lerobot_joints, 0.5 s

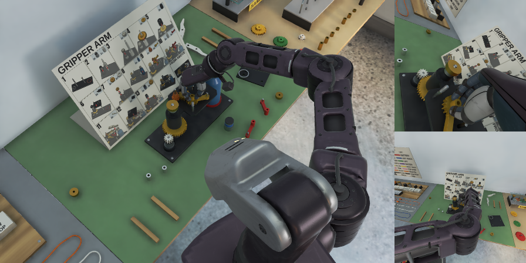R joints 79 46 -99 72 118 -41 -50, 576 -188 156, 2 3 -100, 52 86 4, 7, tips 13 28 104, 20 48 105, 5 48 105, -8 34 51, -18 33 46. Torso joints 710. Base. Camera -8 121 1022, 46 -26 -85, -49 -87 0
{"j1.pos": 79.4, "j2.pos": 46.5, "j3.pos": -99.0, "j4.pos": 72.2, "j5.pos": 118.4, "j6.pos": -41.5, "j7.pos": -49.9, "grip.pos": 9, "thumb_x.pos": 12.7, "thumb_y.pos": 27.8, "thumb_z.pos": 104.3, "index_x.pos": 20.4, "index_y.pos": 47.5, "index_z.pos": 105.2, "middle_x.pos": 4.8, "middle_y.pos": 47.8, "middle_z.pos": 105.2, "ring_x.pos": -8.1, "ring_y.pos": 34.4, "ring_z.pos": 50.7, "little_x.pos": -17.8, "little_y.pos": 33.5, "little_z.pos": 45.9, "t1.pos": 709.6, "forward.pos": 0.0, "left.pos": 0.0, "turn_left.pos": 0.0}

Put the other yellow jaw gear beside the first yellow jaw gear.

{"j1.pos": 79.1, "j2.pos": 46.4, "j3.pos": -99.0, "j4.pos": 72.1, "j5.pos": 118.3, "j6.pos": -41.3, "j7.pos": -50.1, "grip.pos": 0, "thumb_x.pos": 13.6, "thumb_y.pos": 31.5, "thumb_z.pos": 103.8, "index_x.pos": 20.1, "index_y.pos": 45.8, "index_z.pos": 104.5, "middle_x.pos": 4.7, "middle_y.pos": 46.7, "middle_z.pos": 104.6, "ring_x.pos": -8.1, "ring_y.pos": 34.4, "ring_z.pos": 52.7, "little_x.pos": -17.8, "little_y.pos": 33.5, "little_z.pos": 47.0, "t1.pos": 709.6, "forward.pos": 0.0, "left.pos": 0.1, "turn_left.pos": 0.0}
